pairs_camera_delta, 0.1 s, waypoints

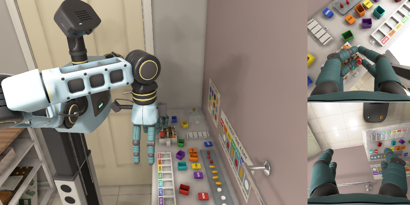R -15 112 597, 5 88 47, 14 -47 87, 112, tips 19 -66 131, 19 66 131, -19 66 131, -19 -66 131. L 57 140 1267, 44 90 1, -71 35 -61, 0, tips 18 4 131, 19 -9 131, -19 -12 131, -19 13 131. Base. Camera 831, -5 -88 -46

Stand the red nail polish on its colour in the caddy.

R: position x=+0 y=+0 z=+0 rotation rx=+0.0 ry=+0.0 rz=-0.1 | L: position x=+2 y=+4 z=+5 rotation rx=+0.5 ry=+0.3 rz=-0.6 thumb thumb_x=+0 thumb_y=-2 thumb_z=-1 index index_x=+0 index_y=+5 index_z=-2 middle middle_x=+0 middle_y=+6 middle_z=-2 ring ring_x=+0 ring_y=-6 ring_z=-2 | base forward=+0 left=+1 turn_left=+0.0
